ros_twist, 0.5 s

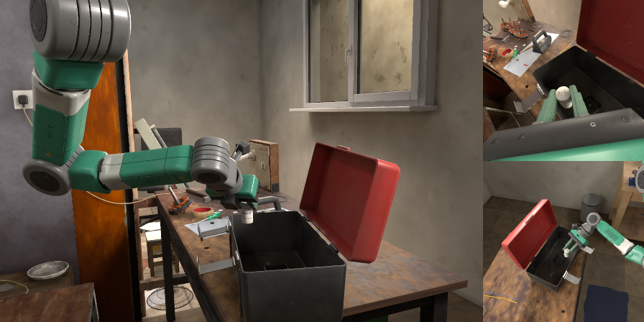R 196 -330 199, 61 -54 -59, -66 -75 0, 26. Base. Camera -638 -32 429, 94 -32 -14, -33 -94 -3

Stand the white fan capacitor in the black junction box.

twist: {linear: {x: -0.034, y: 0.029, z: 0.001}, angular: {x: -0.01, y: 0.00, z: 0.14}}
gripper: {position: 0.020}
cmd_vel: {linear: {x: 0.000, y: 0.000}, angular: {z: 0.000}}
